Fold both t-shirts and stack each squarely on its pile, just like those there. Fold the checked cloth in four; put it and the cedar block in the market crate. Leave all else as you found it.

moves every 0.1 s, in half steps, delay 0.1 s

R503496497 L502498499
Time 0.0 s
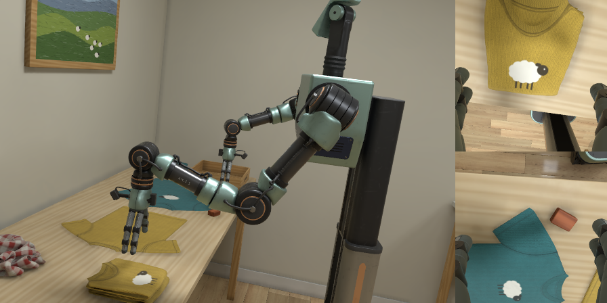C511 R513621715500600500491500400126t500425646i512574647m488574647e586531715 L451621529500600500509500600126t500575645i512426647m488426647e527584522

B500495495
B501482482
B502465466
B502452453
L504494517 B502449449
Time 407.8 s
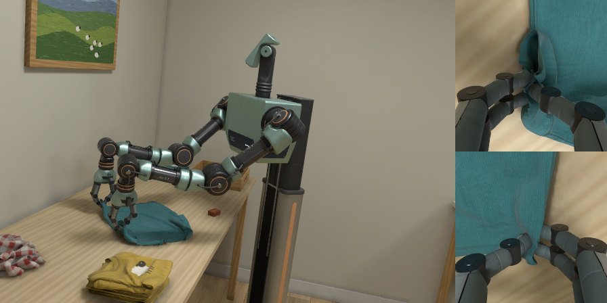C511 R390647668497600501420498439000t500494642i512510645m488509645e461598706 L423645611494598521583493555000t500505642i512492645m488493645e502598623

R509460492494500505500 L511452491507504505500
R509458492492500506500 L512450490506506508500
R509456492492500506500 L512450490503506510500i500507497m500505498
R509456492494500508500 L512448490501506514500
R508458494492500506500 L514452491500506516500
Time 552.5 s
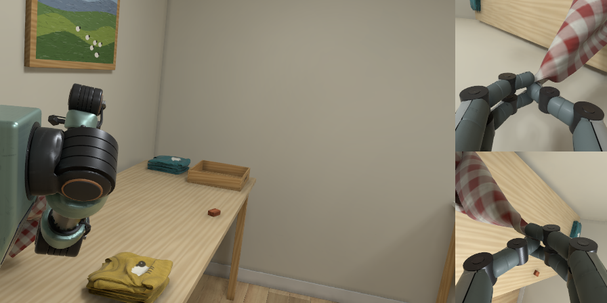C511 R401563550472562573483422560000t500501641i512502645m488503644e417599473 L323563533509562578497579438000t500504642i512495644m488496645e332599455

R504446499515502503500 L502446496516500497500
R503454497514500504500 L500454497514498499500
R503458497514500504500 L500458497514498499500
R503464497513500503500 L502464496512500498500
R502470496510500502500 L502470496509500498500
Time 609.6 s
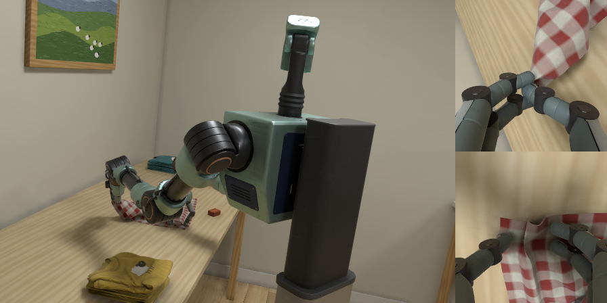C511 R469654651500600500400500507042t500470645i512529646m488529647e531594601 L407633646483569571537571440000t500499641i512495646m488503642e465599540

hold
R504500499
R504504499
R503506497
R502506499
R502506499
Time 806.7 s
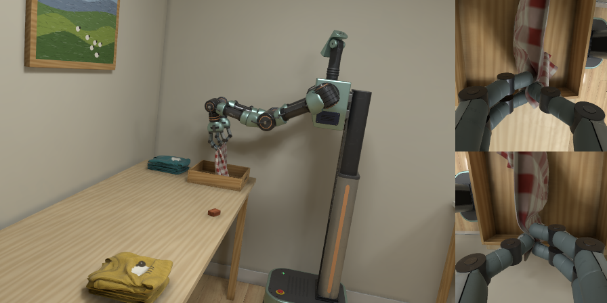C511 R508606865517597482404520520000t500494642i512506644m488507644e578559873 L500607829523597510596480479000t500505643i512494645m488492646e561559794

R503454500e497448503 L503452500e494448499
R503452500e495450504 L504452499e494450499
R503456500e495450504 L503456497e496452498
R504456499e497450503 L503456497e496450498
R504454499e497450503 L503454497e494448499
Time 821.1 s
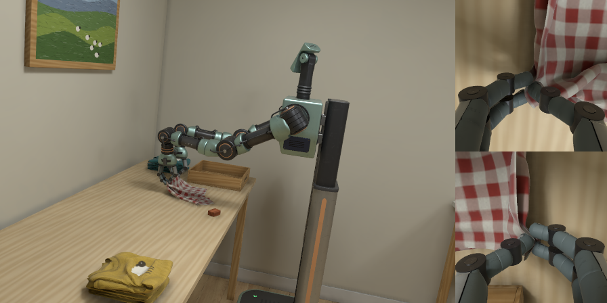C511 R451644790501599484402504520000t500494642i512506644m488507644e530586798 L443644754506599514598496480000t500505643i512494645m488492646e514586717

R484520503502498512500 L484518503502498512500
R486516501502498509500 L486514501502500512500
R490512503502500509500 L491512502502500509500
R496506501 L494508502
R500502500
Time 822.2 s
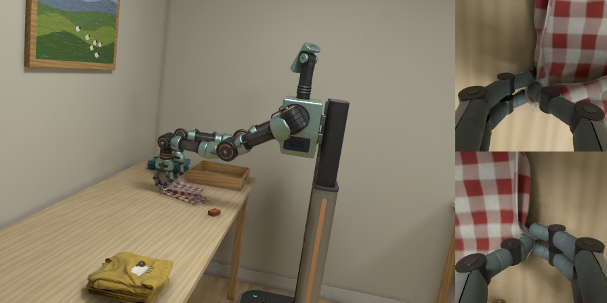C511 R446649791493599486402495520000t500494642i512506644m488507644e530586798 L438650755498599516598505480000t500505643i512494645m488492646e514586716

hold
Rt500516491m500486493
Rt500513493i500489495m500489495 Lt500485492i500512494m500515493
Rt500511495i500491496m500490496 Lt500496498i500503498m500506497
Rt500508496i500493497m500492497 Lt500506502i500496501m500498500
Rt500499500i500501500m500499500 Lt500509503i500494502m500496501
Rt500492503i500506502m500506502 Lt500511503i500492502m500493501
Rt500491503i500507502m500507502 Lt500506501i500495501m500495501
Rt500489503i500509502m500509502 Lt500505500i500495500m500495500
Rt500495501i500504500m500504500 Lt500502500i500498500m500498500
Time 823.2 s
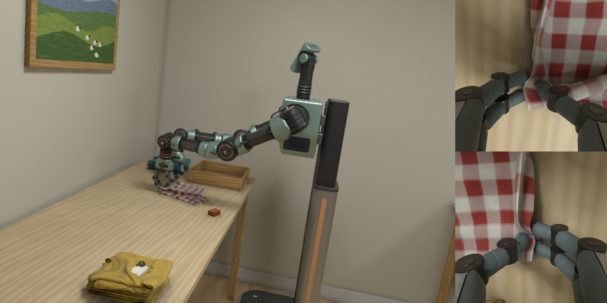C511 R446649791493599486402495520006t500488644i512511646m488511646e531586798 L438649755498599516598505480012t500515646i512486647m488486647e514586716

R503494500t500495500i500506500m500505500 L503494497t500504500i500496500m500496500
R503492500498498501500t500498500i500503500m500503500 L503492497500502500500t500502500
R504488502t500495500i500506500m500506500 L503490497501502502500t500505500i500495500m500495500
R505488503498498501500t500497500i500503500m500503500 L503486497501502502500t500502500i500497500m500498500
R505484503t500494500i500506500m500506500 L503482495t500505500i500494500m500495500
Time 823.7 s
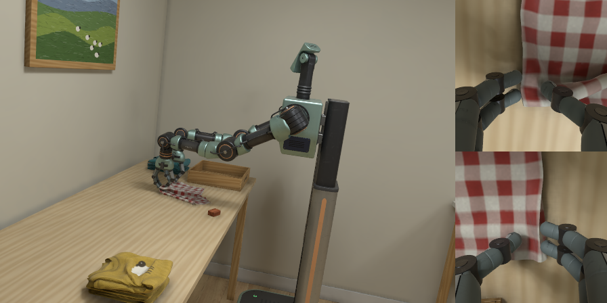C511 R446648791492599485402495519021t500480645i512518646m488518647e531587798 L438649755498599516598505479022t500520646i512482647m488481647e514587716

R505480503t500497500i500503500m500503500 L502480493t500502500i500498500m500498500
R504478505502502499500t500495500i500505500m500505500 L502480493499498498500t500505500i500495500m500494500
R505478506504506499500t500498500i500503500m500503500 L502478493497496500500t500502500i500498500m500498500
R506478508506510498500t500497500i500504500m500504500 L504478492494490499500t500504500i500496500m500496500
R506478508506512495500t500498500 L504478492493486498500t500502500i500498500m500498500
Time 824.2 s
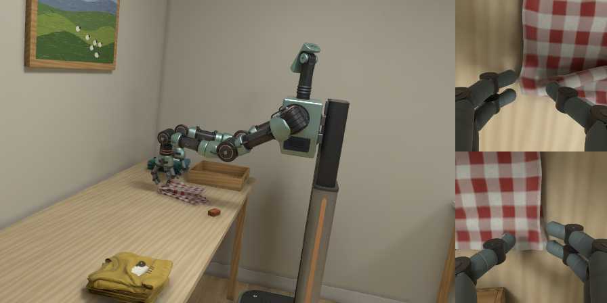C511 R446644792492599487402495520034t500474645i512525646m488525647e531588798 L438644754498599516598505480033t500525646i512476647m488476647e514587716

R507476512508516494500t500498500 L504476489490484498500t500503500i500497500m500497500
R507476515509520492500t500498500i500502500m500502500 L504476486487482497500
R510478515511520494500 L506476485487480497500t500502500i500498500m500498500
R508476516509518495500t500498500 L503476485489480496500
R510480515508516494500t500499500 L503480487490484498500i500499500
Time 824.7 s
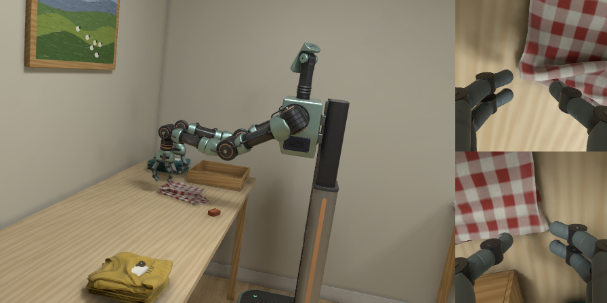C511 R448639796496600495406498534040t500471645i512528646m488528647e530586797 L439639751498600507600502495040t500529646i512472647m488472647e514586718

R509480514506514495500 L504482489492488499500
R508486509505510496500 L505486491494492499500
R505490506503506497500 L504488492496494498500
R505494503
R504496502 L503496497500498500500
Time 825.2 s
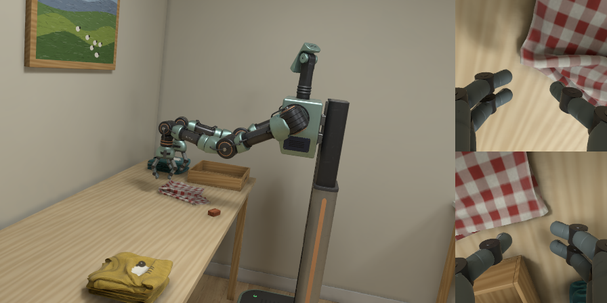C511 R449635799500600500410500544041t500470645i512529646m488528647e529584798 L439635748500600500600500506041t500529646i512472647m488472647e513583718

hold
hold
hold
B497496504
B492488513
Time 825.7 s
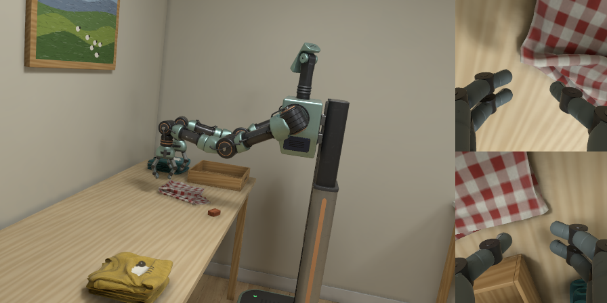C511 R449635799500600500410500544041t500470645i512529646m488528647e529584798 L439635748500600500600500506041t500529646i512472647m488472647e514584718

B485477524
B478467533
B472458542
B469451549
B466445556
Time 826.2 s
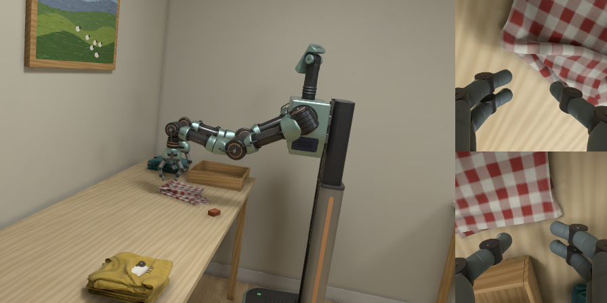C511 R456635795500600500406500534041t500470645i512529646m488528647e537584803 L452635743500600500599500517041t500529646i512472647m488472647e532584723

B465442559
B465443558
B465443557
B468448553
B471453548
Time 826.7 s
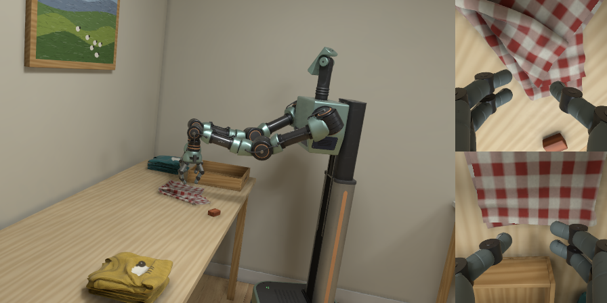C511 R471635790500600500401500514041t500470645i512529646m488528647e548584815 L477635738500600500593500537041t500529646i512472647m488472647e559584734

B476462540
B480469532
B487480522
B494491510
hold
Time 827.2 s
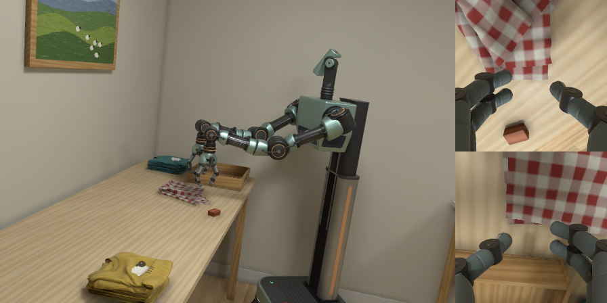C511 R479635789500600499400500502041t500470645i512529646m488528647e552584820 L491635738500600500588500547041t500529646i512472647m488472647e570584742

hold
hold
hold
hold
hold
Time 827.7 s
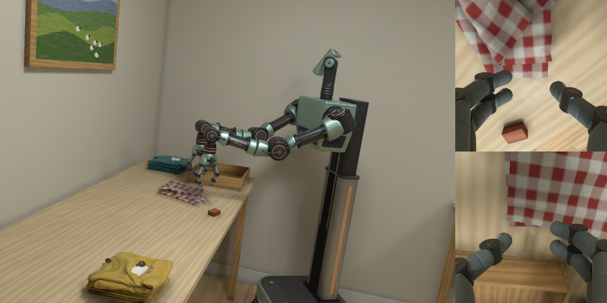C511 R479635788500600500400500502041t500470645i512529646m488528647e552584820 L491635737500600500588500548041t500529646i512472647m488472647e571584742

hold
hold
hold
hold
L506498501500496500500
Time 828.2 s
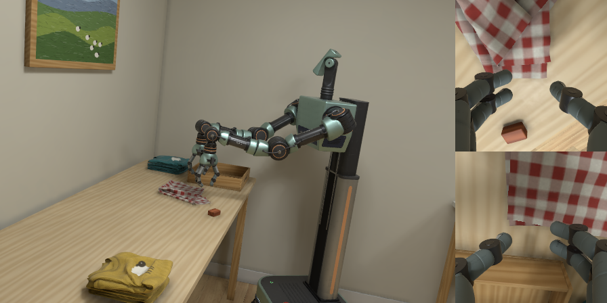C511 R479635788500600500400500502041t500470645i512529646m488528647e552584820 L491635737500600500588500548041t500529646i512472647m488472647e571584742

R504498502 L504498499500490500500
R504500505 L506498498500484500500
L505498496498480501500
R502500506 L507500497498476501500
R503500507500502500500 L507500497500470500500
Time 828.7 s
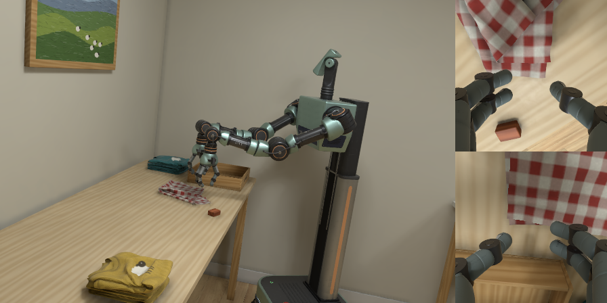C511 R479635789500600500400500502041t500470645i512529646m488528647e552585821 L491635736499600499581501558041t500529646i512472647m488472647e572585742

R505500509 L509502495500464500500
R505500506 L508500494498462501500
R505500506 L508500494497462500500
R503500507500502500500 L508500494499460498500
R502500509 L508500494500460500500
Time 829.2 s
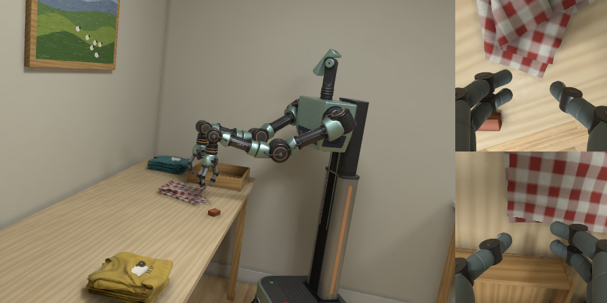C511 R479636790500600500400500503041t500470645i512529646m488528647e553586822 L493636735500600498558501581041t500529646i512472647m488472647e572586742

R503500507 L508500494498460501500
R503500507 L508500494498460501500
R503500507501502502500 L509500492498460501500
R503500507 L509500492498462501500
R506500508 L508500494499462498500
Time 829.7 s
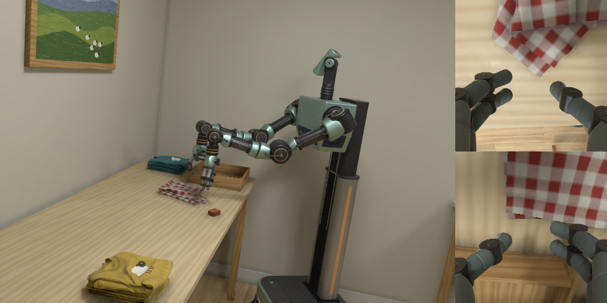C511 R479636792500600500400500504041t500470645i512529646m488528647e553587822 L494636733500600498530502595041t500529646i512472647m488472647e573588741

R505500509 L506500495499462498500
R502502509500502500500 L508500494498460501500
R501500507 L509500495498460501500
R503500507 L509500495498460501500
R503500507 L508500494500460500500
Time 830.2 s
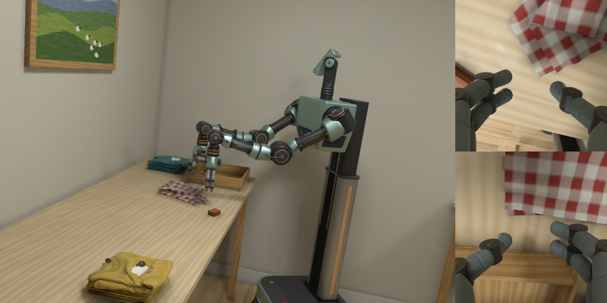C511 R479637794500600500400500506041t500470645i512529646m488528647e554588823 L495637732501600497495503600041t500529646i512472647m488472647e574589741

R503500507500502500500 L508502494500462500500
R503500507 L508500494500464500500
R503500507 L509500495497466500500
R503500507 L506500495498472501500
R504500505 L506498498500478500500
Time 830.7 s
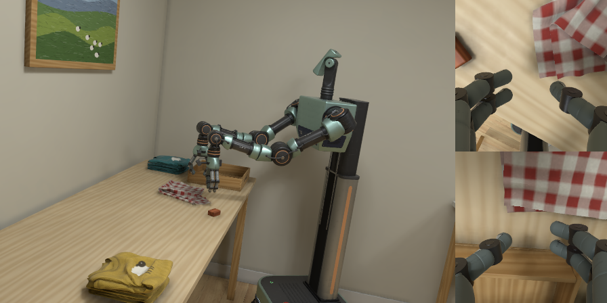C511 R480638796500600500400500507041t500470645i512529646m488528647e554590824 L497638730502600496460505591041t500529646i512472647m488472647e575590740

L505498496500482500500
R503498503 L503498497500488500500
L502498499498494501500
L503498500
hold
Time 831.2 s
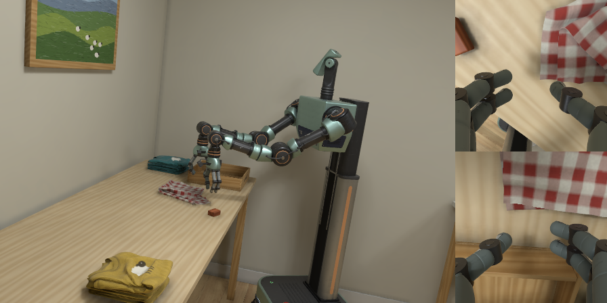C511 R480638796500600500400500507041t500470645i512529646m488528647e554590825 L497638729502600496449505586041t500529646i512472647m488472647e575590740

hold
hold
R503508500e497508500 L503508500e495504497
R503526500e497524500 L503524500e495520497
R503542500e498538501 L503542500e496536495
R502546499e497542500 L501546502e497538497
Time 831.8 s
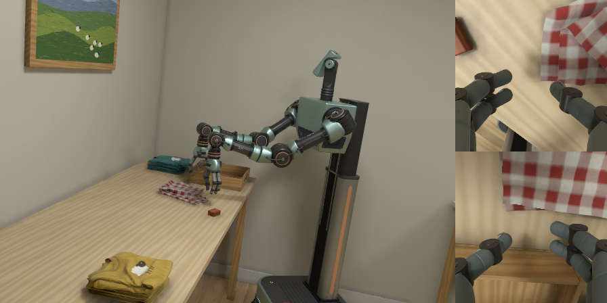C511 R480641796499600500400499507041t500470645i512529646m488528647e554593825 L497640729502600496449505586041t500529646i512472647m488472647e575593740

R502544499e497542500 L503546500e497540497
R503534500e497540500 L503534500e496538498
R503518500e497524500 L503518500e495522497
hold
R501496502
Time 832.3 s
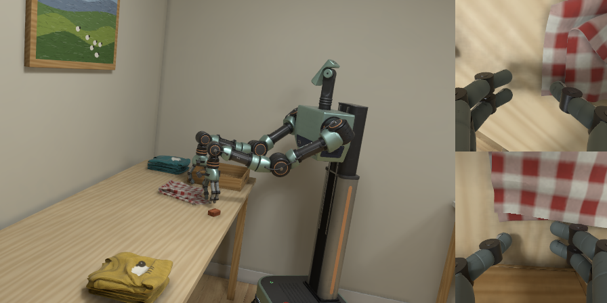C511 R480651796499600500400499507041t500470645i512529646m488528647e554603824 L497651729502600496449505586041t500529646i512472647m488472647e575603740

hold
hold
R503504500498502501500 L503502500
R503508500 L501506502
R504510499 L501510502502498499500
